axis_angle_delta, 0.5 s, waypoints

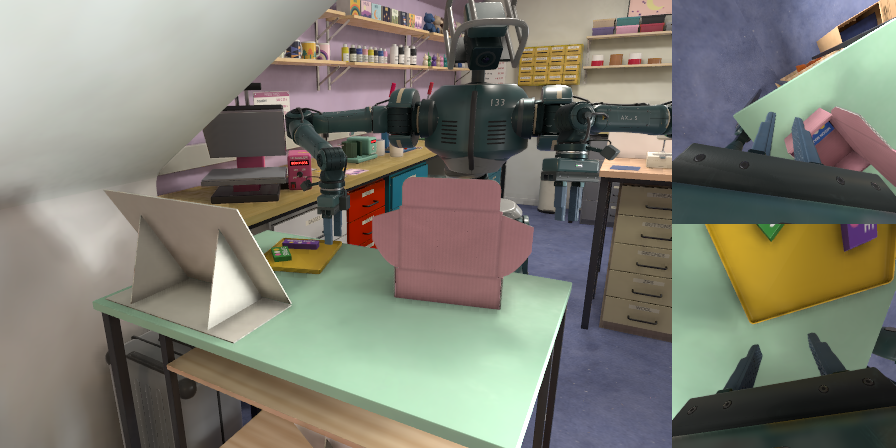R 387 -331 93, 1 0 -100, -100 -2 -1, 65. L 434 229 202, 20 1 -98, 58 -81 11, 24. Base. Camera 1531 104 484, -90 -34 -28, -34 94 -2

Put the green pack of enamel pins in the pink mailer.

right position: -2.3 -11.7 -1.8; rotation: 0.01 0.00 -1.00 34.3
left position: 0.0 0.0 0.0
base: 0.0 0.0 0.0
